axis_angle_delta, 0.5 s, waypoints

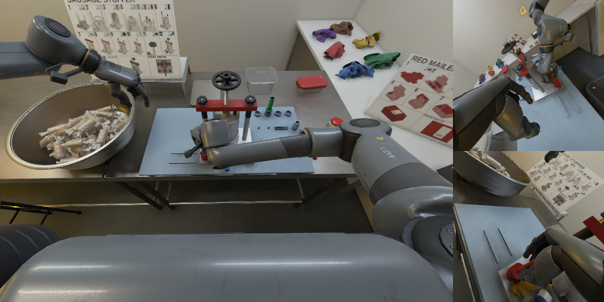R 471 95 110, -1 -1 -100, 86 51 -1, 22, tips 17 27 124, 25 66 124, 6 66 124, -13 40 66. L 546 296 275, 0 0 -100, -20 98 0, 25, tips 17 -18 124, 26 -75 125, 6 -44 75, -13 -40 66. Base. Head 0 58. Camera 119 0 655, 52 0 -85, -1 -100 0

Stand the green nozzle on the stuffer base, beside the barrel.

right position: 0.3 -1.9 17.7; rotation: 0.28 -0.21 0.94 0.9; gripper: 3.5; thumb: 0.0 -0.7 0.0; index: 0.1 0.6 0.0; middle: 0.0 0.7 0.0; ring: 0.0 0.0 0.0
left position: 0.0 0.0 0.0; gripper: 2.6; thumb: 0.0 0.0 0.0; index: 0.0 0.0 0.0; middle: 0.0 -0.1 0.0; ring: 0.0 0.0 0.0
base: 0.0 0.0 0.0
